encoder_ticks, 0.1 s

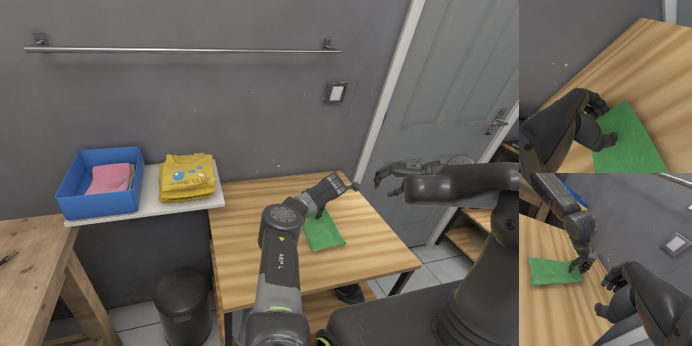R joints 63 73 -46 98 109 -52 -32, 528 -326 183, 24 24 -94, 66 67 34, 35, tips 15 22 124, 21 72 125, 4 72 125, -12 72 121, -28 74 110. L joints 87 -15 -96 41 56 -64 65, 623 -140 23, -5 0 -100, -100 1 5, 45, tips 15 -17 124, 21 -77 125, 4 -77 126, -13 -77 122, -28 -79 109. Torso joints 236. Base. Camera -51 294 731, 78 -23 -58, -24 -97 6
2765,2880,1521,3158,3289,1453,1689,35,15,22,124,21,72,125,4,72,125,-12,72,121,-28,74,110,3042,1877,961,2515,2691,1315,2792,45,15,-17,124,21,-77,125,4,-77,126,-13,-77,122,-28,-79,109,236,0,0,2048

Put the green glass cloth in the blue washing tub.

2765,2880,1522,3158,3289,1453,1689,35,15,22,124,21,72,126,4,72,125,-13,72,121,-28,74,110,3038,1877,960,2513,2689,1319,2792,45,15,-17,124,21,-77,125,4,-77,126,-13,-77,122,-28,-79,109,236,0,0,2048
